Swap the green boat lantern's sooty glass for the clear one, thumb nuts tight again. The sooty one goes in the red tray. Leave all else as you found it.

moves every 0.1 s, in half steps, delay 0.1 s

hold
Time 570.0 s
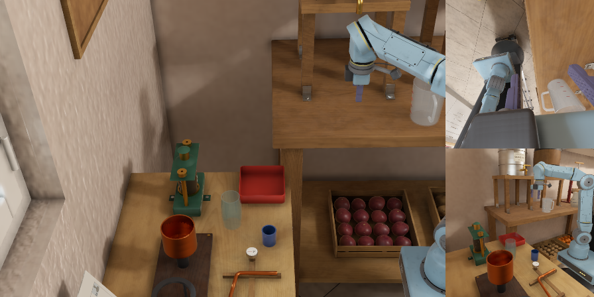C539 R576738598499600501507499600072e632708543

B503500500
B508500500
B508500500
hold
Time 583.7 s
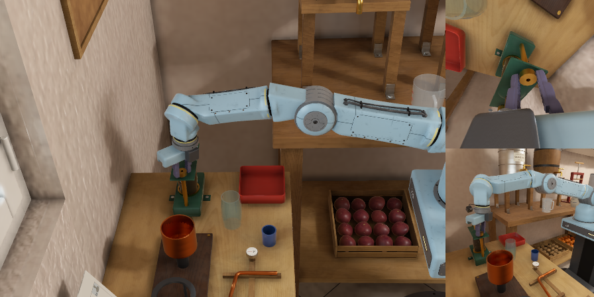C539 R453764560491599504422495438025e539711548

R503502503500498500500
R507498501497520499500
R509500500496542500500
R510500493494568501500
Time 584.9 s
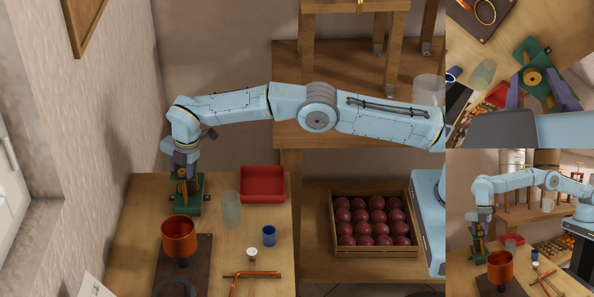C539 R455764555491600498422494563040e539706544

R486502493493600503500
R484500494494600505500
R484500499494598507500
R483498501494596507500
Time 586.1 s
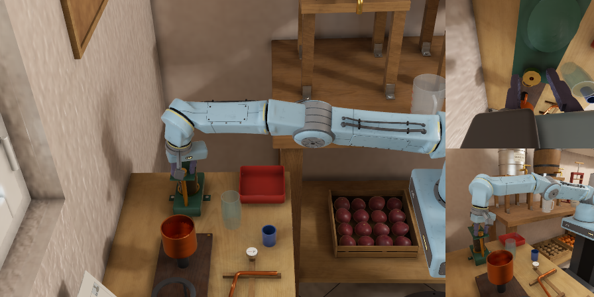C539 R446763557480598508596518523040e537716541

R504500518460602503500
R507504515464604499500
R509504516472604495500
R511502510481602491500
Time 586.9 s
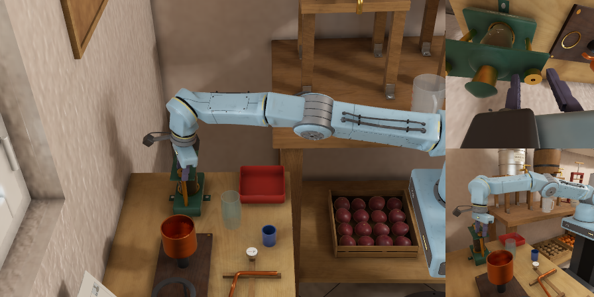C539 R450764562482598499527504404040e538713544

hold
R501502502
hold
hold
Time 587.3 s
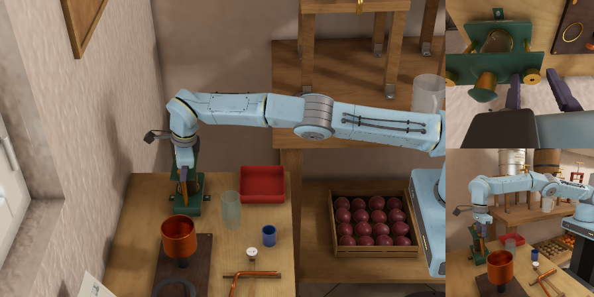C539 R450764562483599499515502401040e538713544

R500500496501500502477
R500500491501498502500
R498498490503480501500
R494500496503458503500
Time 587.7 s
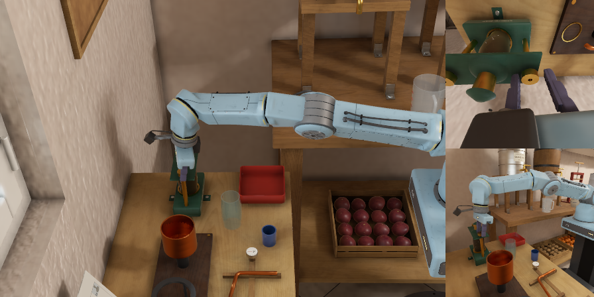C539 R450764561482598500516502401032e538711542

R492500497508430507500
R490498493513408509500
R490498493519398509500
R491498491526396508500
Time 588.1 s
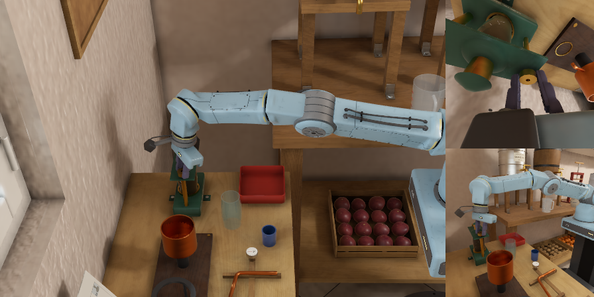C539 R449763560480598496560509421025e538710544

R495498489536394506500
R497500488542396501500
R499502487540396497500
R501504488536396492500
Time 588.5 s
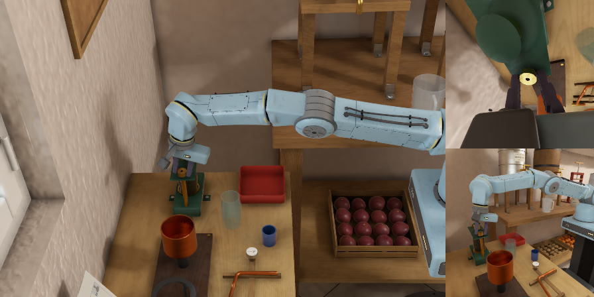C539 R448763558479598503597521489026e538710541

R504504489528398489500
R507506490519402489500
R507506490512404488500
R507506492508406488500
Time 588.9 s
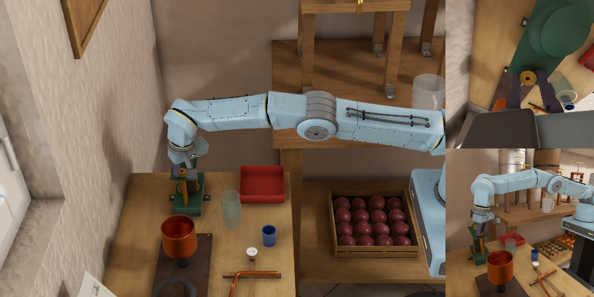C539 R448763556480598509577509564025e539708539

R510504493506406489500
R511504495505404491490
R510504498505406491500
R511504499506406493500
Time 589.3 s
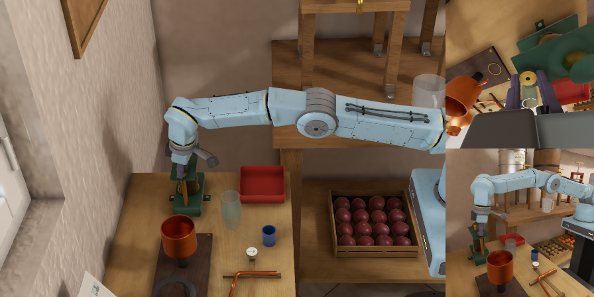C539 R450763555484599502516501599025e539709542

R511504499506406495500
R510504502509404496500
R509504505509404496500
R509504505510402498500
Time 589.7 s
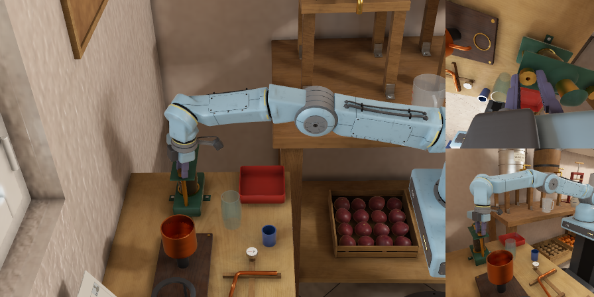C539 R452763555489599497448497585025e539710545

R506504508513402499500
R506502508513402499500
R502502510513400500500
R500502509513400500500
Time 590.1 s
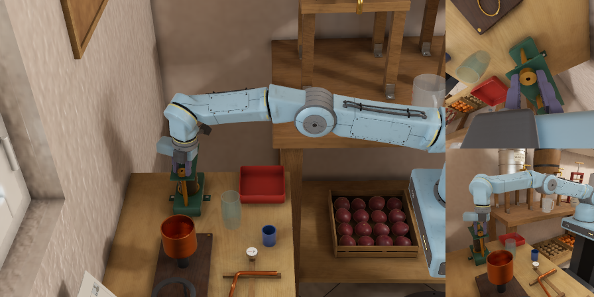C539 R454764557493600499404493528025e538711547

R498502510513400500500
R497502508511404499500
R496502506509418500500
R497502503505444502500
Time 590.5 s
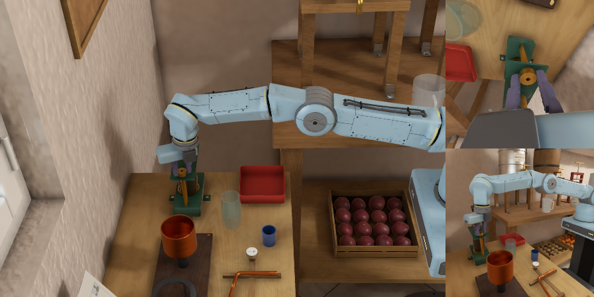C539 R454764559492600504410494456025e539711547

R499502503503468501515
hold
R504502500500504500500
R508500503497526499500
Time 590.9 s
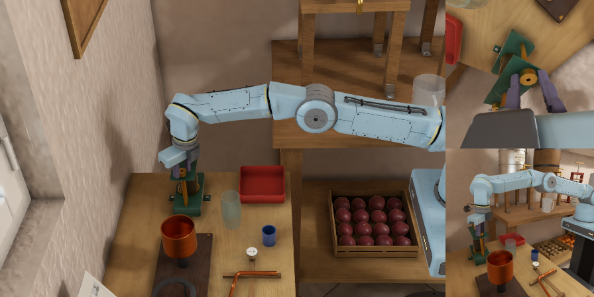C539 R453764560490599504427496432033e539710548

R512500501496550500500
R510502493493576499500
R506500484489592501500
R501502484487598501500e498496481
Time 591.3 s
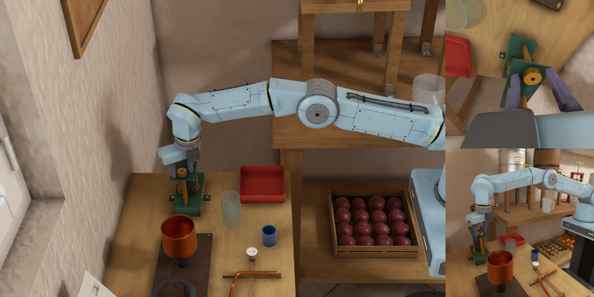C539 R455764560492600504407494463040e540706548

R501500484487602501500
R496500482487604501500
R493498484487602501500
R490498487490600502500
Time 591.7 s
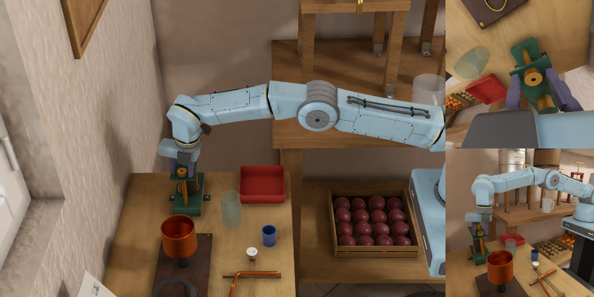C539 R455764556492600499407493537040e540706544

R488500488492598502500
R487500491493598503500
R486500493494598505500
R485498496494596505500
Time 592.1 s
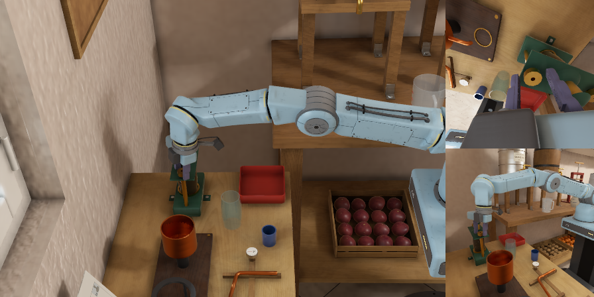C539 R453764553489599499457496590040e539708542

R484500499494594507500
R484500503494594507500
R485498505493594510500
R484500509494594511500
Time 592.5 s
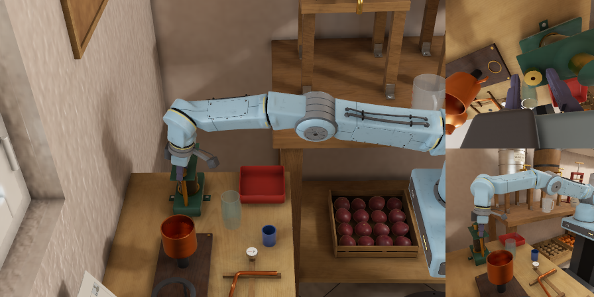C539 R449763553484599504527501596040e538711540

R487498510490596511500
R490498511488596512500
R492498517482600513500
R496496515473602512500
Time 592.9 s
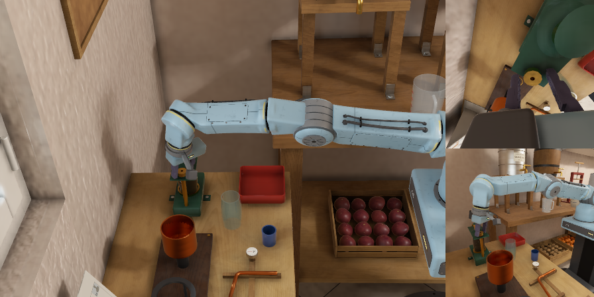C539 R447763555480598509583512554040e537714540

R499496518467602509500
R501498517460602505500
R504502518461604500500
R507504516466604498500
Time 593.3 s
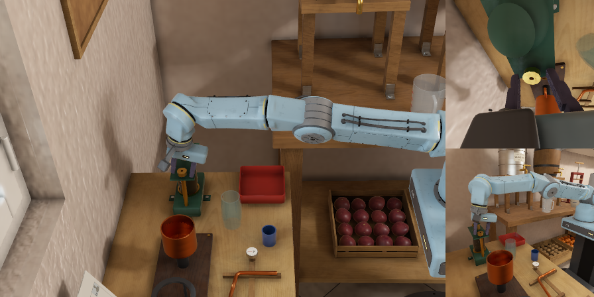C539 R446762559478598501595522477040e538715544

R509504516473604495500
R513500509481602493500
R513504509487592491500
R512502501492570493500
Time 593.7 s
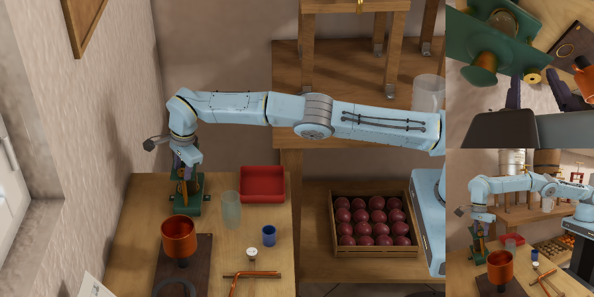C539 R448763562480598497550508414040e538713545

R508502498496546495500
R503498497499520498500
hold
hold
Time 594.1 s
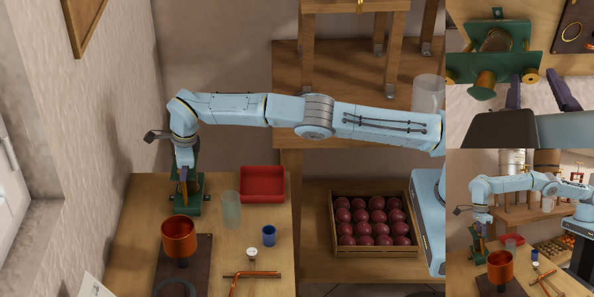C539 R450763562483599500515502401040e538712543

hold
R501500497500500500477
R502502495500496500500
R499500494502478504500
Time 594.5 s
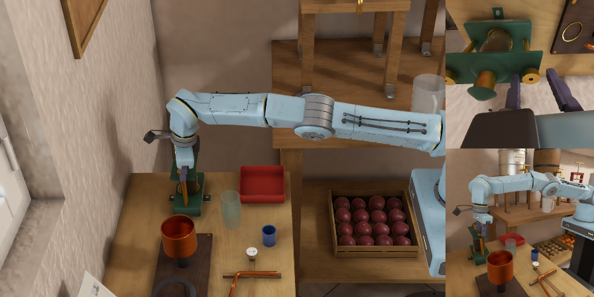C539 R450764562483599500515502401040e538712543

R496500495504458505500
R492498497508432507500
R491498495513408509500
R490498493519398509500
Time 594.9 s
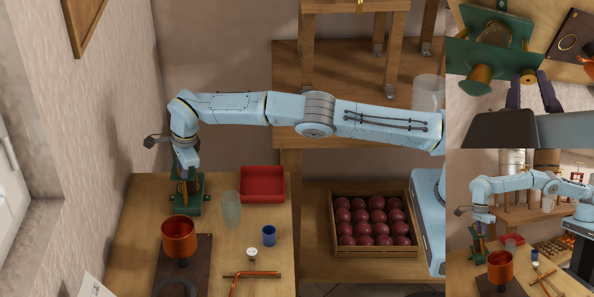C539 R449764561480598497545506411025e538710543

R492498493527398507500
R495498489535396504500
R497500488542396501500
R499500487540394497500
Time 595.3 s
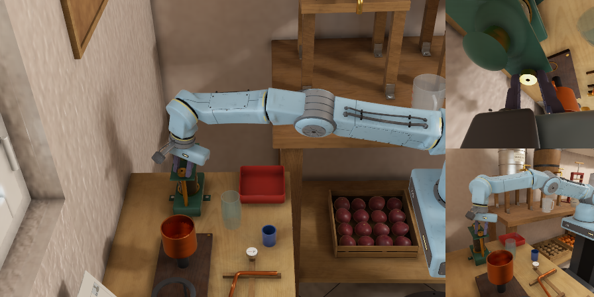C539 R448763559479598499593520469026e538710543

R501502488536396492500
R504502489528398489500
R507504490519402489500
R509504491512402488500
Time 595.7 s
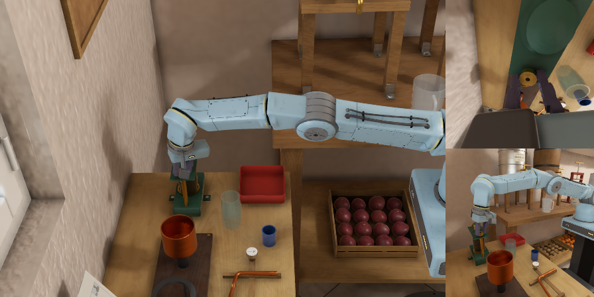C539 R448763556480598509587513548026e538709539

R510504493508406490500
R511502495507406490500
R512502497507406490500
R512502497507406490500
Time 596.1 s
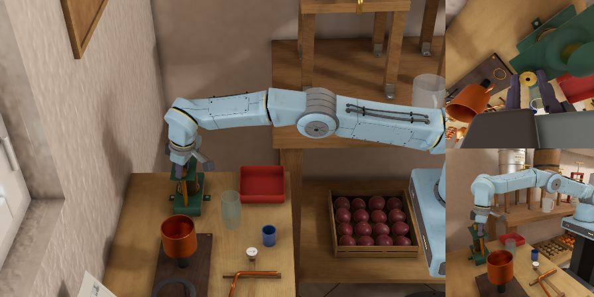C539 R450763555483598504534502594025e539708541

R511502499507406492490
R512502501506406495500
R511502504508404494500
R509502505509406496500
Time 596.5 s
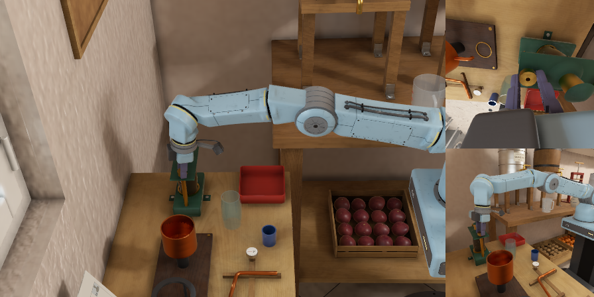C539 R452764555488599498463497593025e539709545

R510502507510404498500
R508502507513402499500
R506502508515402500500
R502500510513400500500
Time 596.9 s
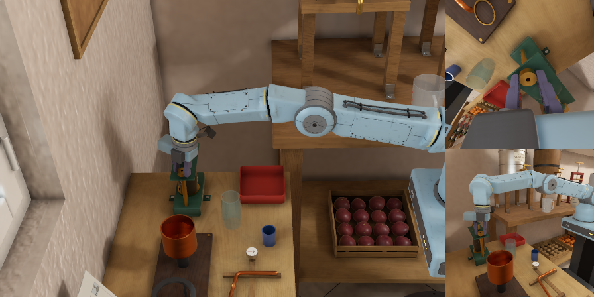C539 R454764556492600498411494545025e539711546

R501500511513398499500
R499500512513400500500
R498500510512408501500
R497500508507420501500
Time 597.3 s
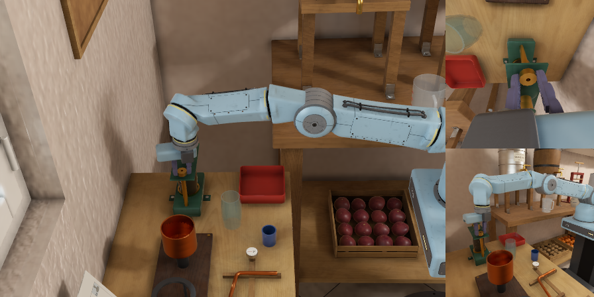C539 R454764559493600503404494471025e539711547

R498500505504442500500
R499500503503466501515
R501500502
R505500502500504500500
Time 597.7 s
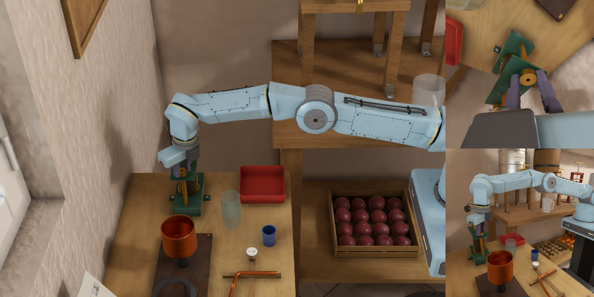C539 R453764560490599504426496433025e539710548

R508500503497526499500
R511500499496550500500
R509502491493578499500
R506500484489596501500e500492480
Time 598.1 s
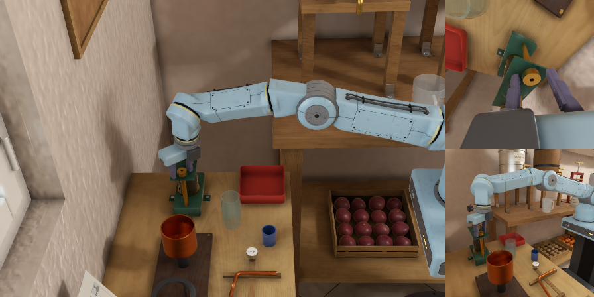C539 R455764560491600504415495448040e540707548

R503502483487602501500
R501498482487602501500
R495500485487602501500
R493500484487600501500
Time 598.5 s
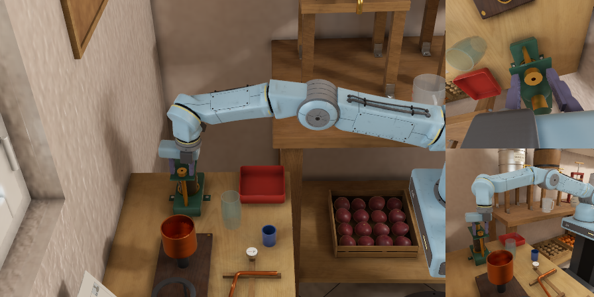C539 R456764557492600500402493520040e540705545

R492500486490600502500
R489498490492598502500
R484500490493598503500
R484500494494598505500
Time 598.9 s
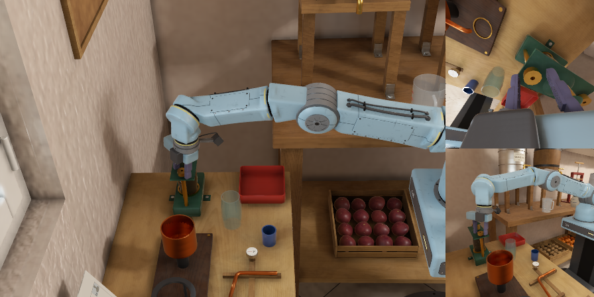C539 R454763554490599498443496582040e539707543

R486500498494596505500
R485498500494594507500
R483500501495594509500
R485498505493594510500
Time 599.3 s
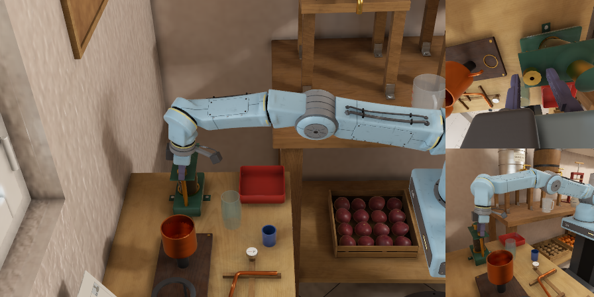C539 R450763553485599502511500599040e538709540

R486498508492594510500
R488498512490596511500
R490498511488598512500
R491498515481600511500
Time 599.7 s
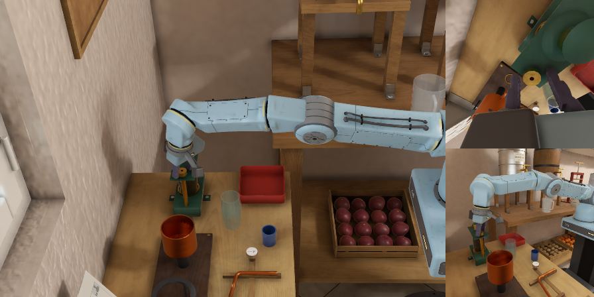C539 R447763555481598508573509567040e538712539

R494496516472602511500
R500498520467602509500
R503500516460602505500
R505502515461604502500
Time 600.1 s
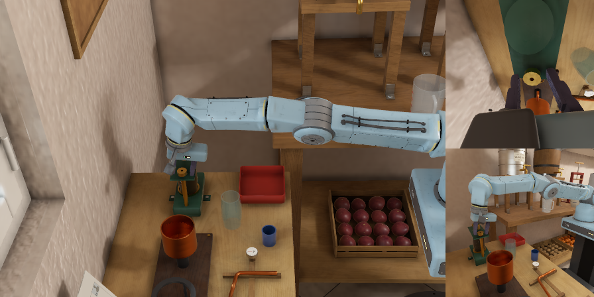C539 R446762558478598504598522496040e538715543

R506504517466604498500
R510502513475602494500
R513502514482602490500
R512502508487592491500
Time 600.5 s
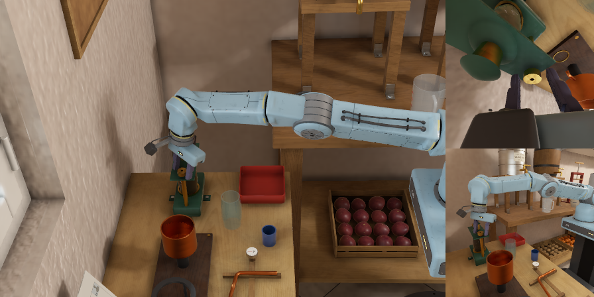C539 R448763561479598496564511424040e538713546

R512502501493570494500
R508500498497542497500
R503498497499516498500
hold
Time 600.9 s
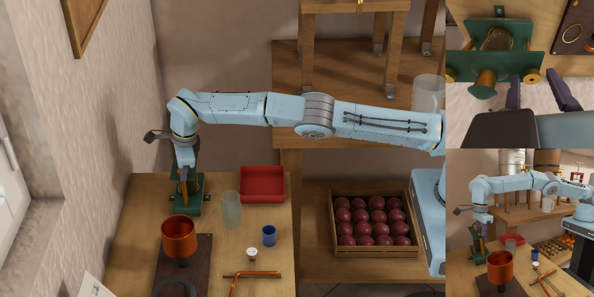C539 R450763562482598500517503401040e538711543

R500502500500500500500
hold
hold
R501500497500500500477
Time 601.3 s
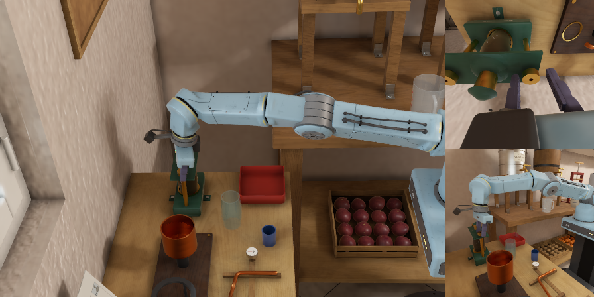C539 R450763562483598500515502401040e538711543

R501500493500496500500
R497500493501478502500e501502493
R495500498504456505500e500500496
R492500497510430507500
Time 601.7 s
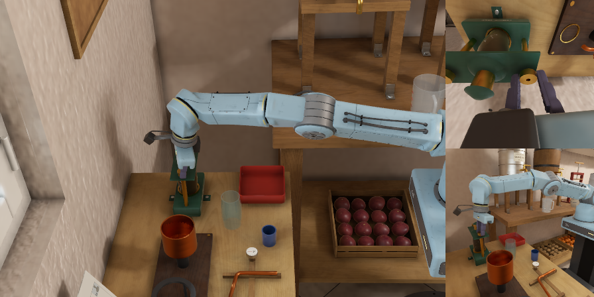C539 R450763561482598499522503402026e538711542

R491500495513410509500
R490498493519400509500
R492498493526396508500
R495498489535394504500
